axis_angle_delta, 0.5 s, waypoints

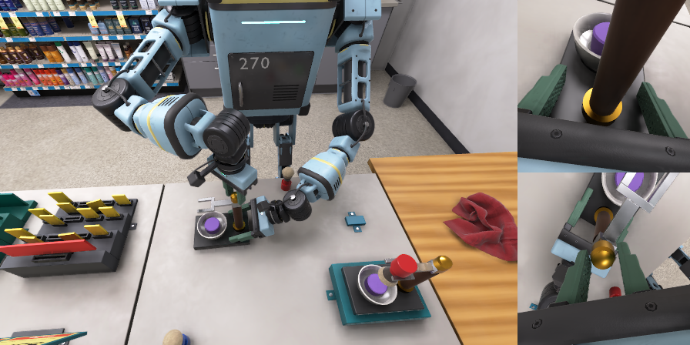R 476 -125 993, 0 0 -100, -68 -73 -1, 31. L 479 -143 834, 3 -91 -40, -100 -4 0, 80. Base. Camera 816 -92 1491, -64 5 -77, 7 100 0

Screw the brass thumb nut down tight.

right position: 0.1 -0.1 -0.1; rotation: 0.00 0.00 1.00 67.2
left position: -0.1 0.2 -1.3; rotation: 1.00 -0.07 0.03 1.7
base: 0.0 0.0 0.0
